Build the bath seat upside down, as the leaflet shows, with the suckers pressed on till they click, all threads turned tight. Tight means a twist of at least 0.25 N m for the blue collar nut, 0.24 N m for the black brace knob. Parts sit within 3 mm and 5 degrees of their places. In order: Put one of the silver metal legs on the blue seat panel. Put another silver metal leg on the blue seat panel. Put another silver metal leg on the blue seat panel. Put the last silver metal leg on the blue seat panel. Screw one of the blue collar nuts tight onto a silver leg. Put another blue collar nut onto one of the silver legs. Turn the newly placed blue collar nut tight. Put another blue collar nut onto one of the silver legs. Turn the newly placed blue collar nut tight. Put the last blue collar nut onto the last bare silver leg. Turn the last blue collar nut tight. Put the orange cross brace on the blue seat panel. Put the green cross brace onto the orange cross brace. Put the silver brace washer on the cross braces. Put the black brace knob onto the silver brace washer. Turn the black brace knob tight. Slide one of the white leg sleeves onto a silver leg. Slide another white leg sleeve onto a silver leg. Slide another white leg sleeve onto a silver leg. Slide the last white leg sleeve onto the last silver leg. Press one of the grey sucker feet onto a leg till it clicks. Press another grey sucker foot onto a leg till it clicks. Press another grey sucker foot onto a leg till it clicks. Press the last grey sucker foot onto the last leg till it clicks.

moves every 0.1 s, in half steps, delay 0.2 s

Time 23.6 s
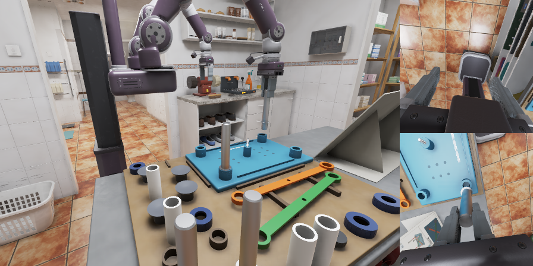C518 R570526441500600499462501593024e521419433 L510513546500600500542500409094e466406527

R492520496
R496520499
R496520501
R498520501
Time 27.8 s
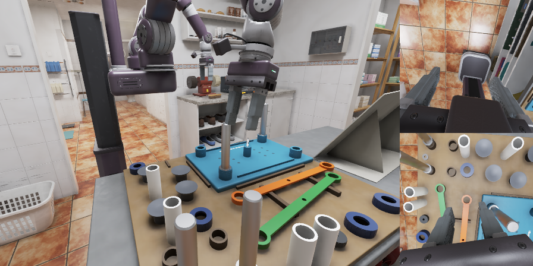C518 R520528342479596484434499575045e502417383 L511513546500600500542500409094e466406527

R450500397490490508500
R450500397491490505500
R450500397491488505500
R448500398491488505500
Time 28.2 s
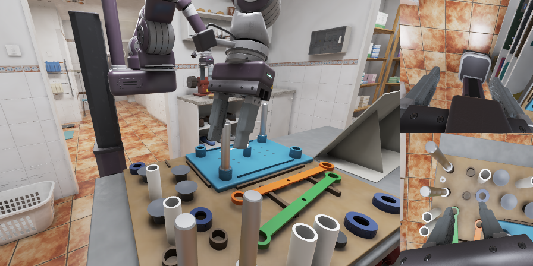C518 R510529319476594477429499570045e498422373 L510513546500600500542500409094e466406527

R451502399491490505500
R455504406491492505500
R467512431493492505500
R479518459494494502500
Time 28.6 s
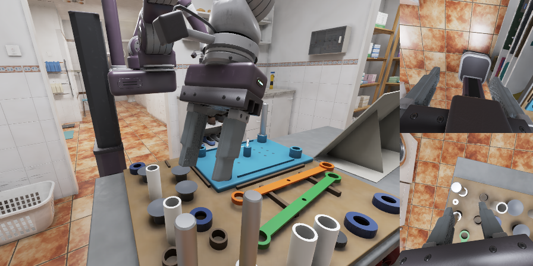C518 R499529297475592471424499565045e492429362 L510513546500600500542500409094e466406527

R489512481
R496502495496498501500
hold
hold
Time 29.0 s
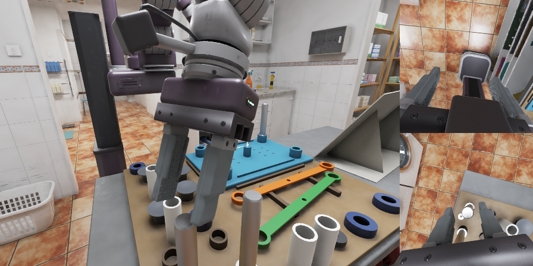C518 R494532287474591468421500562045e490436357 L510513546500600500542500409094e466406527

R498514501
R498530501
R499542503
R499546503
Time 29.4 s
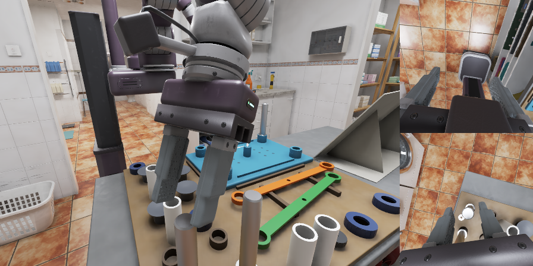C518 R494533287474591467421500561045e490437357 L510513546500600500542500409094e466406527

R499536503
R499524503
R498510501
hold
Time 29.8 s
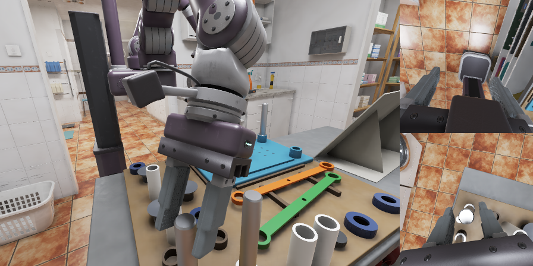C518 R494543287474591467421499561045e491443355 L510513546500600500542500409094e466406527

hold
R499498503
R499498503499500498460
R499498503499500498460
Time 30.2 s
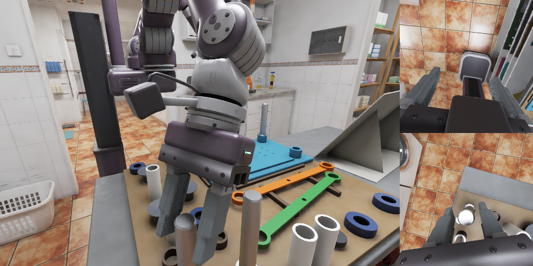C518 R494545287474591467421500561045e491444354 L510513546500600500542500409094e466406527

R498498501500500500472
hold
R498496501
R497478503
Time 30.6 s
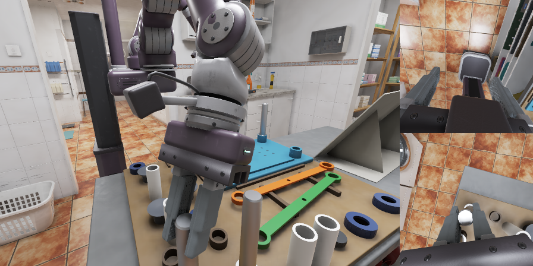C518 R494544287474591467421500561024e491444354 L510513546500600500542500409094e466406527

R498456507499504498500
R500446523507524491500
R503448544517544483500
R505460560520552480500
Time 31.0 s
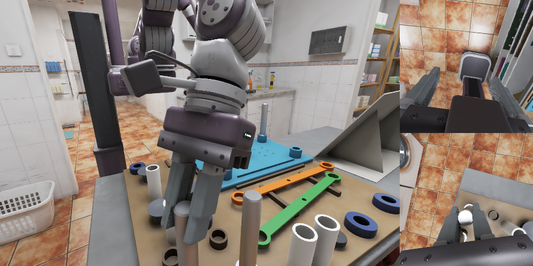C518 R494539288474591468423501564024e490440356 L510513546500600500542500409094e466406527

R506472570518556479500
R507482578512558481500
R506490583508558482500
R508494586508556487500
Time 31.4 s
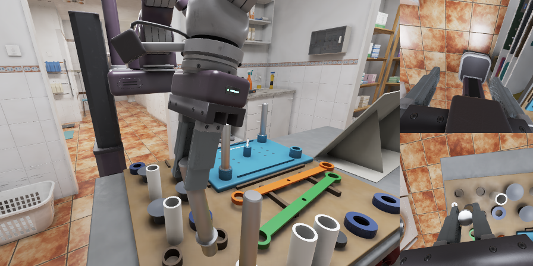C518 R496531301480597488454501589024e488432359 L510513546500600500542500409094e466406527

R506492587505556492500
R507494589503556497500
R506494593503554501500
R503494597502552506500
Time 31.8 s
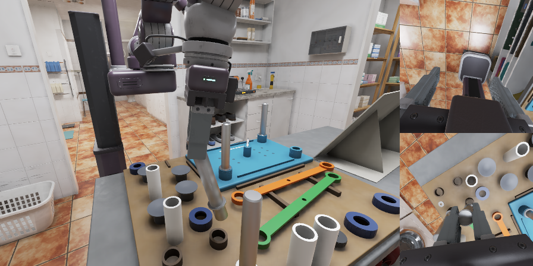C518 R498530319486599498494501600024e487424365 L510513546500600500542500409094e466406527

R502492601503550509500e518470532 Le500502500
R504492605507548512500
R504492605510546516500
R503494609510542516500
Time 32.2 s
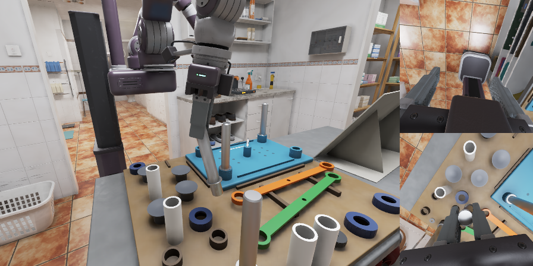C518 R499529340482598505532501595024e490417373 L510513546500600500542500409094e466406527

R505492613512538515500
R503492616511534513500
R505492615510530511500
R505492615512526509500
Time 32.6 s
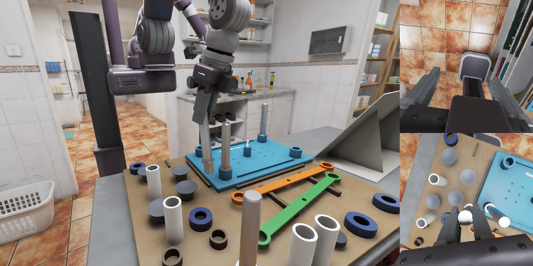C518 R501528363474595518559501581024e494413381 L511513546500600500542500409094e466406527

R505490613511522507500
R504490611508516505500
R505492602506510504500
R504494582
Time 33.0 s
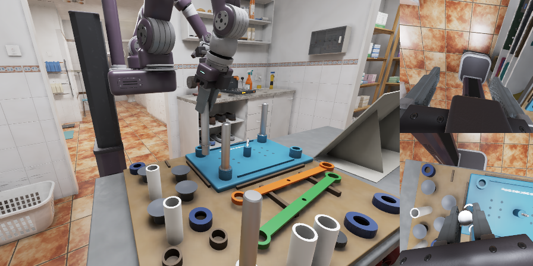C518 R503527388471592528572501570024e498410390 L511513546500600500542500409094e466406527

R501496555504504499500
R499496528
hold
hold
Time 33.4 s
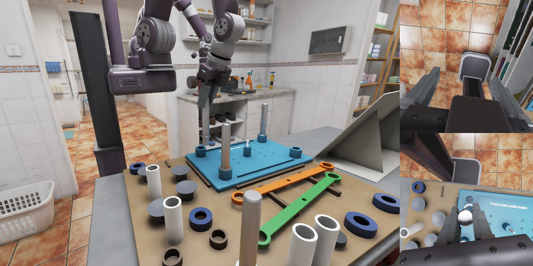C518 R504526403472591531574501567024e500408398 L511513546500600500542500409094e466406527

hold
R486508514
R473516525
R471520525
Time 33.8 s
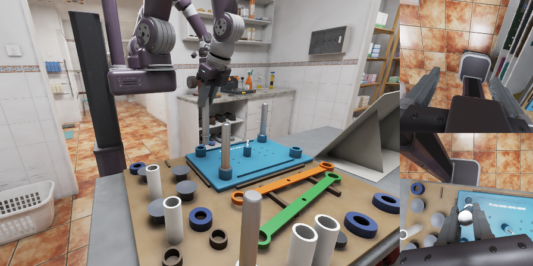C518 R504526404472591531574500567024e500408399 L511513546500600500542500409094e466406527

R478520521499500498500
R487522511
R495522504
R498524501
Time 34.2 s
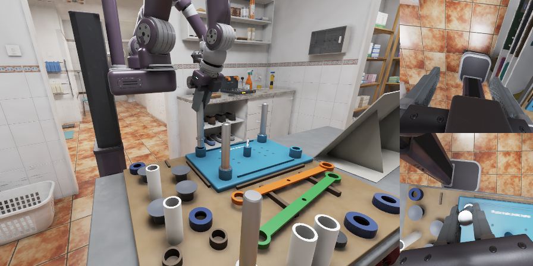C518 R499531409472591531574500567024e502410399 L510513546500600500542500409094e466406527

R497524499
R497522499
R497520499
R496514501
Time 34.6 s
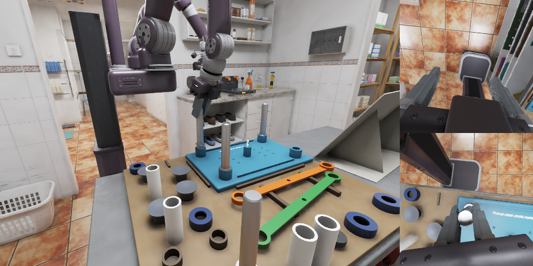C518 R499537409472591531574500567024e506414397 L511513546500600500542500409094e466406527

R498508501
hold
hold
R496500499500500500521
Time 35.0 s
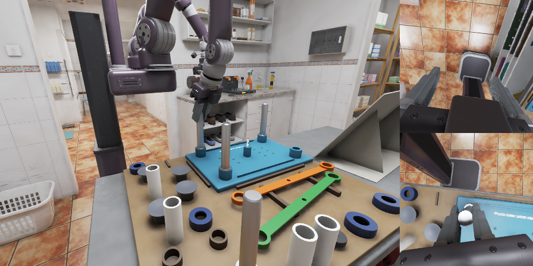C518 R499540409472591531574500567024e508418395 L511513546500600500542500409094e466406527

hold
hold
hold
R498494501
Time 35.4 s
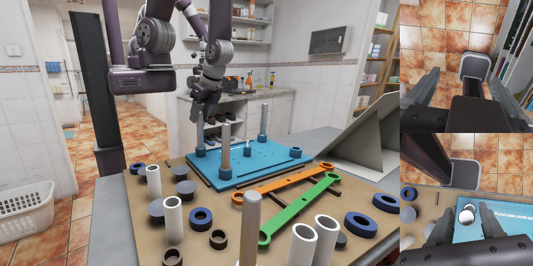C518 R499540409472591531574500567045e508418395 L511513546500600500542500409094e466406527

R498476501
R497456497499498498500
R500440477499486498500
R503436450497470499500
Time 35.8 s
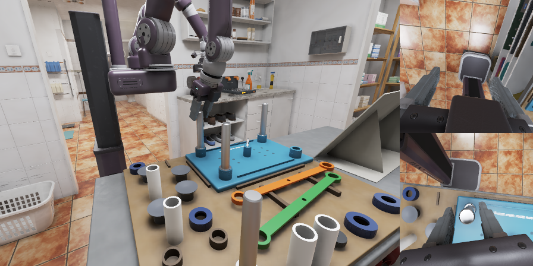C518 R499537409472591531574500567045e507416396 L511513546500600500542500409094e466406527

R506456423497460499500
R510480403497452499500
R513496393497448497500
R514502393497448497500
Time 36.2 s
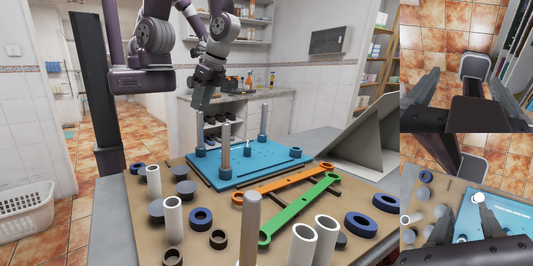C518 R500526396468592523557499582045e499407398 L510513546500600500542500409094e466406527

R513504393497448497500
R513504393497448497500
R513504395496448495500
R514504393496448495500
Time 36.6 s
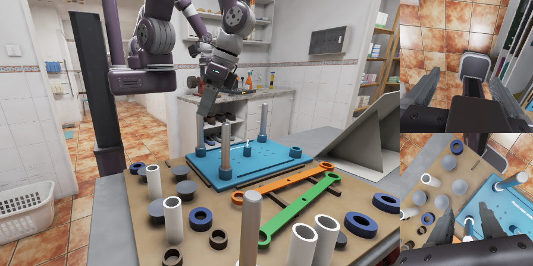C518 R503527373465593509522498598045e500410391 L511513546500600500542500409094e466406527

R514504393496448495500
R515504395498448494500
R515502395498448494500
R517502394498448494500
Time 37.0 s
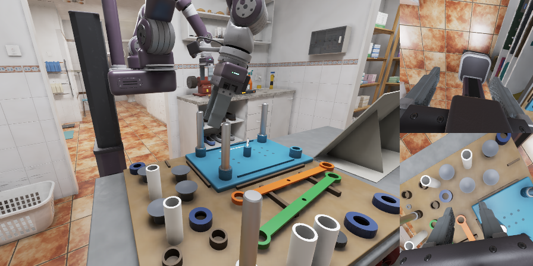C518 R506528353467594497488499599045e500414383 L511513546500600500542500409094e466406527

R516502396499448496500
R516502396499448496500
R515504395500448494500
R518504396500450494500
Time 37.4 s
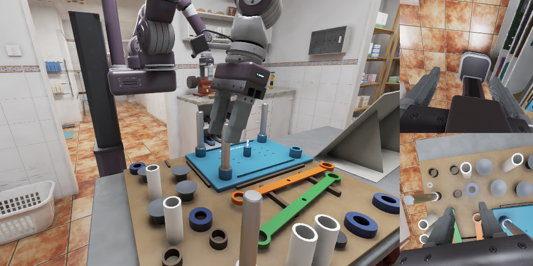C518 R510529327474595485448499585045e499420375 L511513546500600500542500409094e466406527

R516504398501450496500
R515506407501452496500
R510512433499464496500
R506518457499476498500
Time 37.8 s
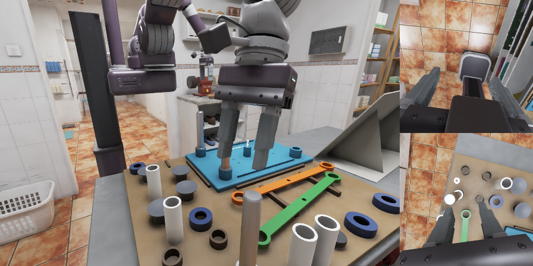C518 R514530305484597480420499560045e498428365 L510513546500600500542500409094e466406527

R502512482497486499500
R499502496497494499500
R498498501
hold
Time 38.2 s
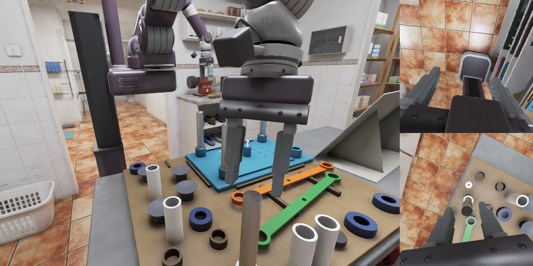C518 R516534298488597478412500547045e497435360 L510513546500600500542500409094e466406527

R497500499
R498512501
R498526501
R498536501
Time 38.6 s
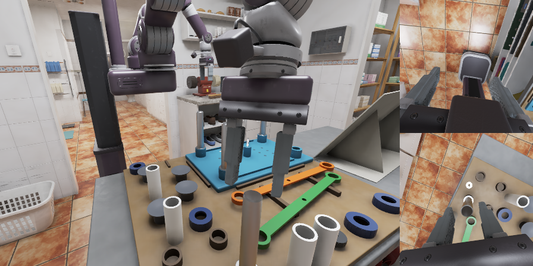C518 R516534297488597477412500547045e497435360 L510513546500600500542500409094e466406527

R498542501
R499534503
R499522503497502499500
R499510503
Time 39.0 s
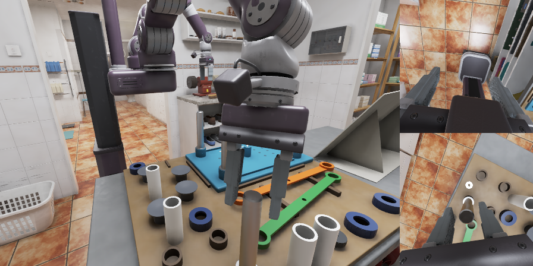C518 R516541297488597478412500547045e498440358 L510513546500600500542500409094e466406527

R498502501
R498498501
hold
R498498501500500500460
R498498501500500500460
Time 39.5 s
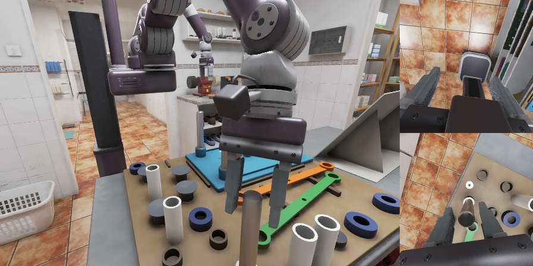C518 R516545297488597477412501548045e499442358 L510513546500600500542500409094e466406527

R498496501500500500472
hold
R499494503
R497476503
